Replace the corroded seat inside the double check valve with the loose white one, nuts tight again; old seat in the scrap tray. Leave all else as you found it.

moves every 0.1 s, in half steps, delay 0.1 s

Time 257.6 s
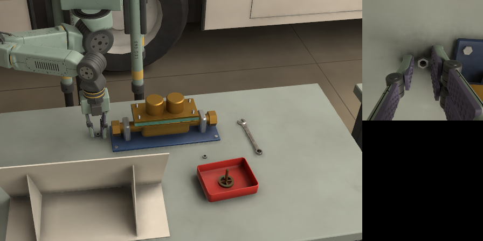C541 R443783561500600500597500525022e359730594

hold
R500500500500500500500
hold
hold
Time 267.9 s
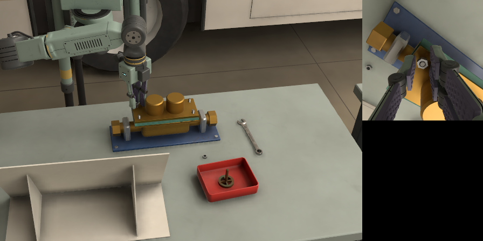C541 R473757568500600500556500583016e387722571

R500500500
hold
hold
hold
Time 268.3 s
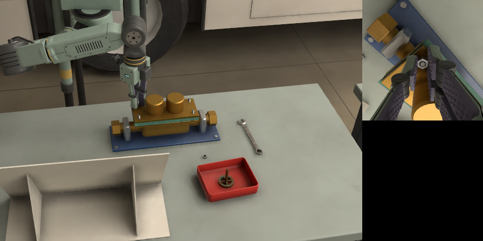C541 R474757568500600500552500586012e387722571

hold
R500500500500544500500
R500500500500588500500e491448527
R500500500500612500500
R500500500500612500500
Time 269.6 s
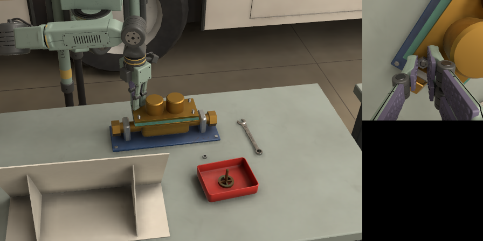C541 R474757568500600500555500417011e385709578

R500500500500612500500e500498503
R500500500500612500500e499498501
R499500499500612500500e500504497
R499500499500614500500e499496501
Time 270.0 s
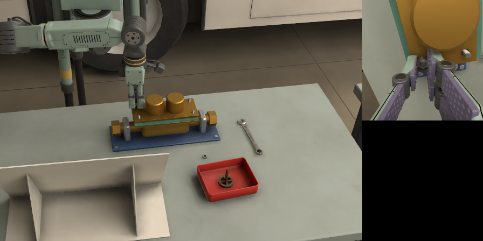C541 R474757568500600500478500402011e385710577

R499500499500612500500e500496503
R499500499500612500500e501504499
R499498499500612500500e501498501
R497498500500614500500e501498501
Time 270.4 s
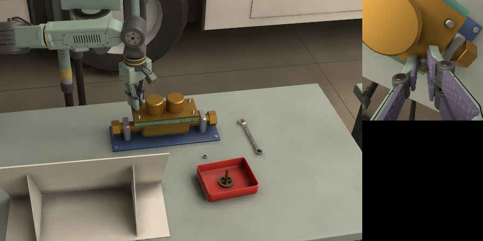C541 R474757568500600500415500448011e385710578

R497498500500614500500e501502499
R497498500501614501500e501496501
R497498500501612501500e501496501
R499498501501612501500e503502497
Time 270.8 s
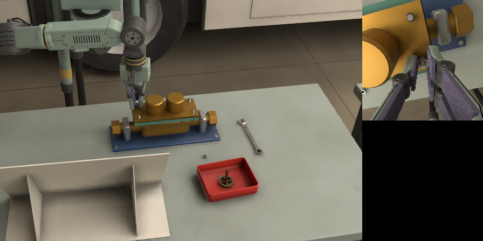C541 R474757568501600500403501526011e385709578

R499498501500608503500e501496501
R499498501500598500500
R499498501500566500500
R499498501500534500510
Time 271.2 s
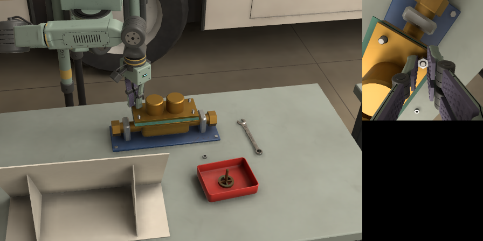C541 R474757568501600500444501583011e384706580

R499498501501510501507
hold
R500500500
R500500500500492500500
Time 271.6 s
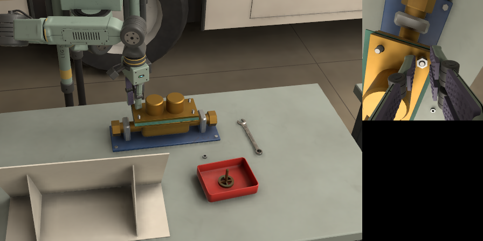C541 R474757568500600500452500588018e384705581

R500500500500456500500e503528480
R500500500500414500500
R500502500500392500500
R500502500500386500500
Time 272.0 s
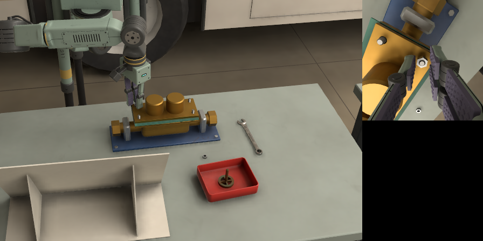C541 R474757568500600500421500561018e385713575

R500500500500388500500e507532482
R501500499500390500500e504518490
R500500500500388500500e504506496
R500500500500386500500e500500500
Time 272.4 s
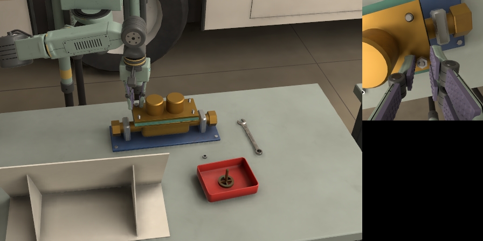C541 R474757568500600500401500486018e386718573

R500500500500388500500e499496501
R500500500500390500500e497496503
R500500500500388500500e497496503
R500500500500386500500e500506497
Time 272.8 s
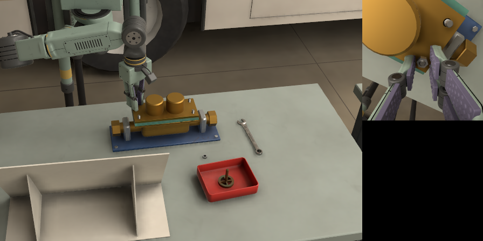C541 R474757568500600500441500419018e386717573

R500500500500386500500e499502499
R500500500500386500500e500504497
R500500500500386500500e500500500
R500500500500386500500e496494504
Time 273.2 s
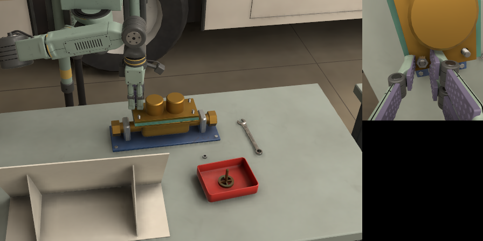C541 R474757568500600500518500402018e386718572

R500500500500388500500e499498501
R500500500500388500500e500500500
R500500500500386500500e500502500
R500500500500390500500e500506497
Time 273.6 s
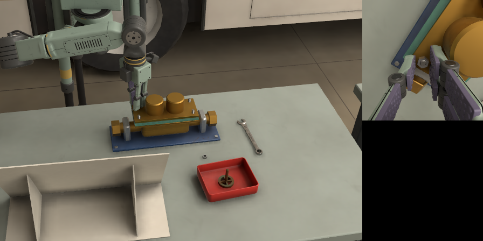C541 R474757568500600500583500444018e386718573

R500500500500386500500e500500500
R500500500500386500500e499492504
R500500500500388500500e500500500
R500500500500388500500e499498501
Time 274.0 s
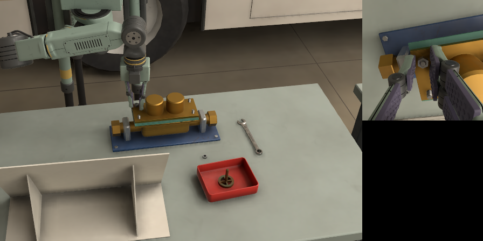C541 R473757568500600500598500522018e386718573

R500500500500388500500e504512493
R500500500500396500489e501502499
R500500500500432500500e500494503
R500500500500472500500
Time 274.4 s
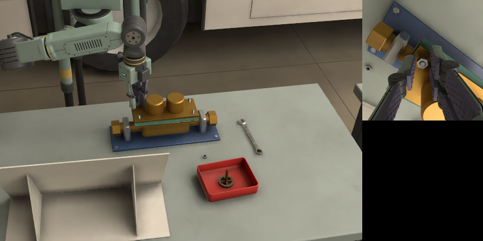C541 R474757568500600500557500582016e386718573

R500500500500494500500
hold
hold
hold
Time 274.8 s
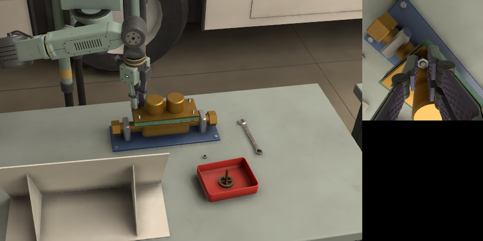C541 R474757568500600500552500586011e386718573

hold
R500500500500544500500
R499500501500588500500
R500500500500612500500
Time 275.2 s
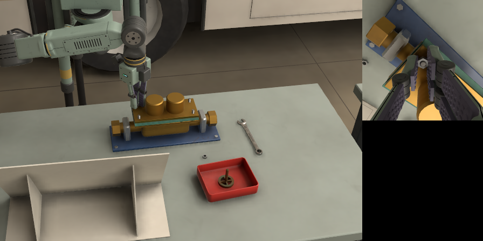C541 R474757568500600500575500566011e385714575

R500500500500612500500e497466520
R500500500500614500500e500486508
R500500500500614500500e501498501
R500500500500614500500e501500499
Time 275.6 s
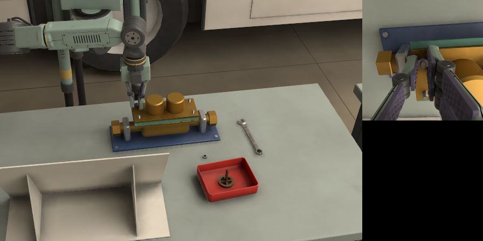C541 R474757568500600500600500492011e385709578

R500500500500612500500e501502499
R500500500500610500500e500500500
R500500500500612500500e500500500
R500498500500614500500e500500500
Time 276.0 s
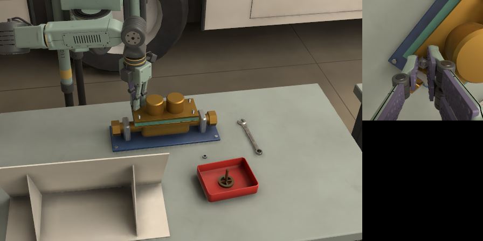C541 R474757568500600500564500423011e385710578

R500498500500614500500e500500500
R500498500500614500500e500500500
R499498499500612500500e500500500
R499498499500614500500e499498501
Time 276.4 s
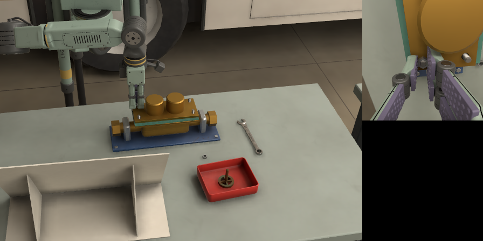C541 R474757568500600500489500401011e385710578

R499498499500614500500e499498501
R499498499500614500500e500500500
R499498499500614500500e501498501
R499498499500612500500e501498501
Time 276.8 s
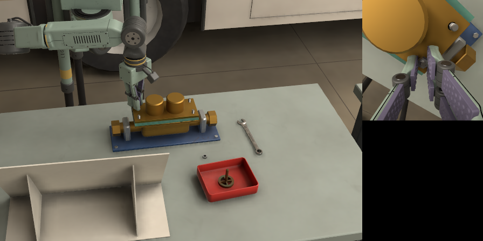C541 R474757568500600500421500439011e385710578

R497498500500616500500e501498501
R497498500500614500500e501498501
R497498500500612500500e503500500
R497498500501612501500e501500499
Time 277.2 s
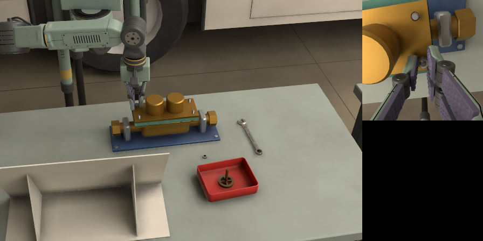C541 R474757568501600500401501515011e384710578

R499498501501614501500e503498500
R499498501501608501500e501500499
R499498501500598500500e500486508
R499498501500568500500
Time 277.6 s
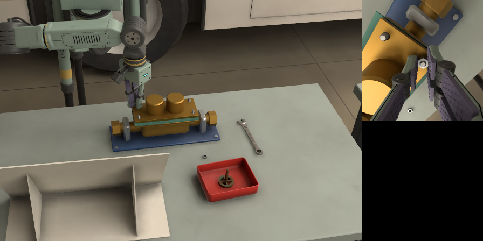C541 R474757568501600500439500579011e384709578

R499498501501534501510
R499498501501510501507
hold
hold
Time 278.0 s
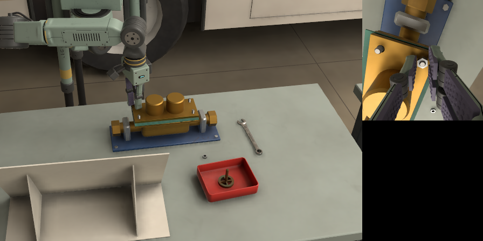C541 R474757568500600500452500588018e384706580

R500500500500492500500
R500500500500456500500
R500500500500414500500e504550470
R500502500500392500500
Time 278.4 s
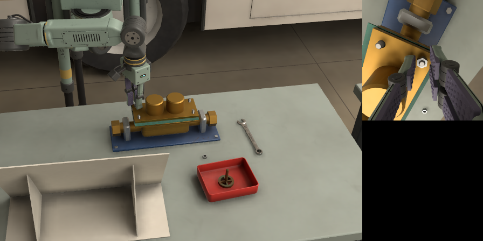C541 R473757568500600500427500569018e385711577

R501502499500390500500
R500500500500388500500e507526484
R500500500500388500500e503504497
R500500500500388500500e501502499
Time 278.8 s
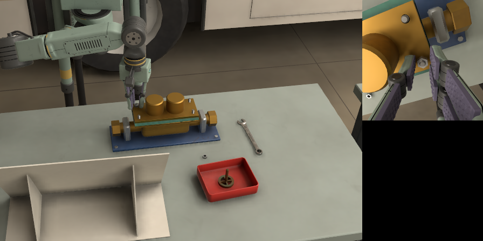C541 R474757568500600500400500497018e386718573

R500500500500386500500e500500500
R500500500500386500500e500504497
R500500500500388500500e500498500
R500500500500388500500e499492504
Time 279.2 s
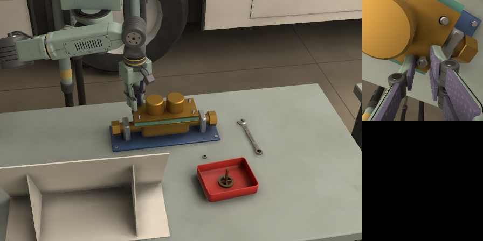C541 R474757568500600500434500425018e386718572

R500500500500388500500e499498501
R500500500500386500500e499502499
R500500500500388500500e500500500
R500500500500388500500e499506499
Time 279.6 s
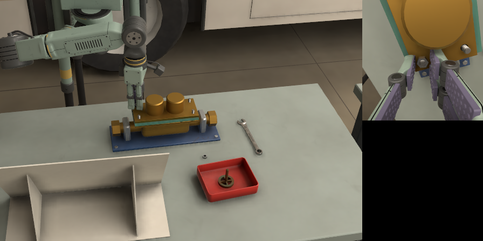C541 R474757568500600500508500400018e386718573

R500500500500388500500e497502500
R500500500500386500500e496494504
R500500500500388500500e500500500
R500500500500386500500e499498501
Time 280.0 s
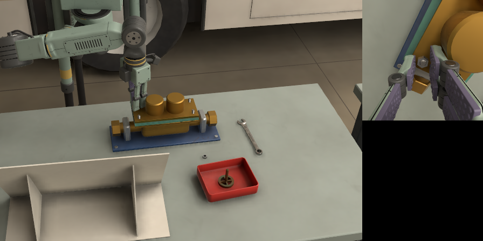C541 R473757568500600500577500436018e386718573

R500500500500388500500e500504497
R500500500500388500500e500500500
R500500500500386500500e500500500
R500500500500388500500e503506497
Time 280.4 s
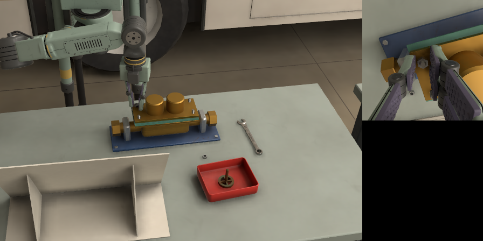C541 R474757568500600500599500511018e386718573

R500500500500388500500e501502499
R500500500500390500500e501504499
R500500500500394500489e501496501
R500500500500430500500
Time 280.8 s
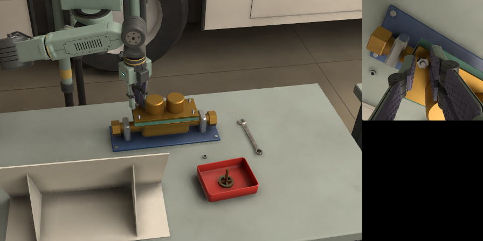C541 R474757568500600500562500579018e386719572

R500500500500472500500
R500500500
hold
hold
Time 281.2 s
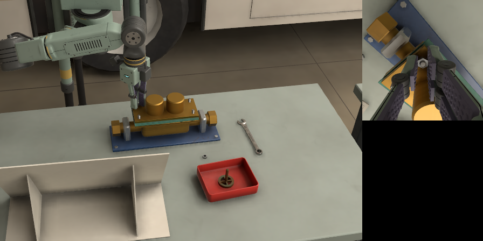C541 R474757568500600500551500586012e386719572

R500500500500500500495
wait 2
R500500500500544500500
R499500501500590500500e492448528
R500500500500614500500
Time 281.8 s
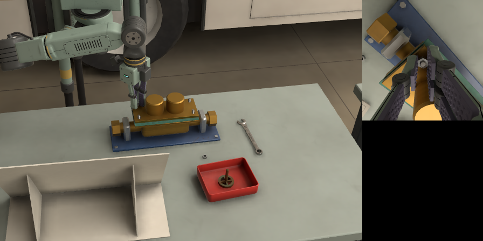C541 R474757568500600500568500574011e385715575

R500500500500612500500e496464521
R500500500500612500500e501492504
R500500500500612500500e501496501
R500500500500614500500e500498500
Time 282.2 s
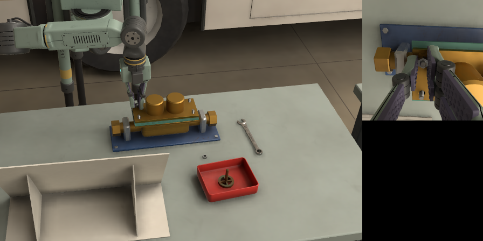C541 R474757568500600500600500503011e385710577

R500500500500614500500e500504497
R500500500500612500500e501498501
R500500500500612500500e501498501
R500500500500612500500e500506497
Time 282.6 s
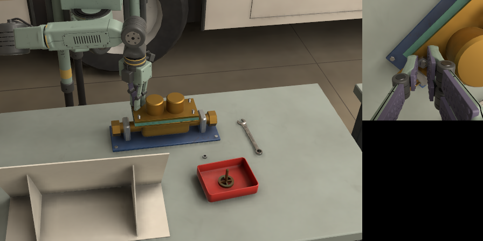C541 R474757568500600500571500429011e385710578

R500500500500612500500e499498501
R500500500500614500500e499498501
R499500499500614500500e500504497
R499500499500612500500e499498501
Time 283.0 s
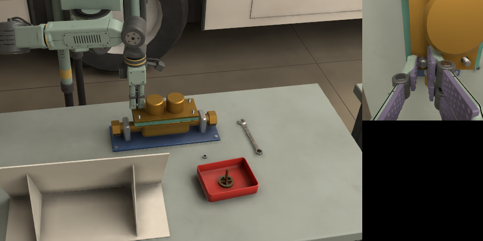C541 R474757568500600500499500400011e385710577

R499500499500614500500e499498501
R499500499500612500500e500506497
R499500499500614500500e501498501
R499500499500614500500e501498501
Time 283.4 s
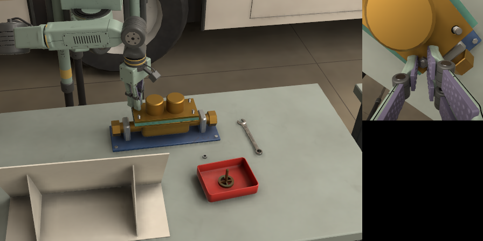C541 R474757568500600500427500431011e385710577

R497500500500614500500e500492506
R497500500500614500500e500496503
R497500500501614501500e501502499
R497500500501612501500e503510494
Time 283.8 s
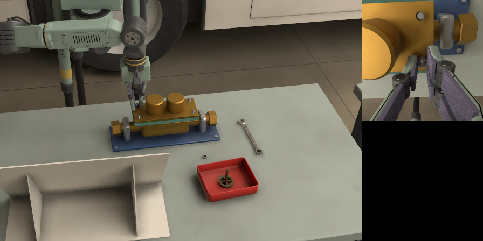C541 R474757568501600500400501506011e384710578

R497500500501610501500e501498501
R499500501501608501500e501500499
R499500501500598500500e501492504
R499500501500566500500
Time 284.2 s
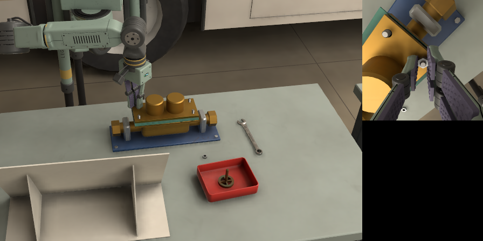C541 R474757568501600500433500575011e384710578

R499500501501532501510
R499500501501510501507
hold
hold
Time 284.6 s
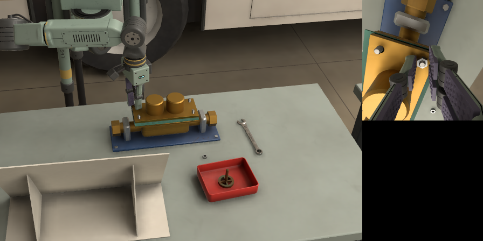C541 R474757568500600500452500588021e385708579

R500498500500492500500
R500498500500456500500
R500500500500414500500e505548472
R500502500500392500500
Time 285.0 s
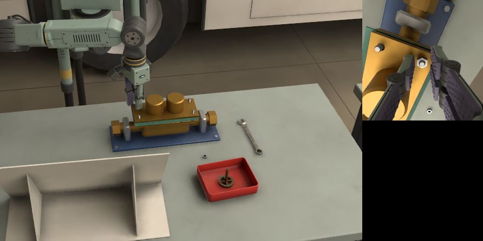C541 R473757568500600500435500576018e385712576

R500502500500386500500e507542476
R500500500500390500500e505522486
R500500500500386500500e503502497
R500500500499386499500e501504499
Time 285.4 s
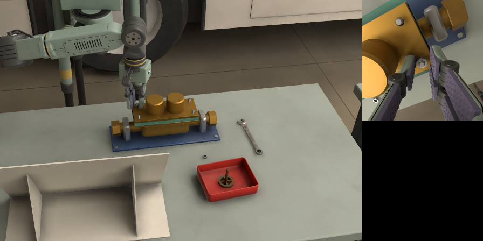C541 R474757568500600501400500507018e386718573

R500500500499386499500e500502500
R500500500500390500500e500500500
R500500500500386500500e501496501
R500500500500388500500e500496503
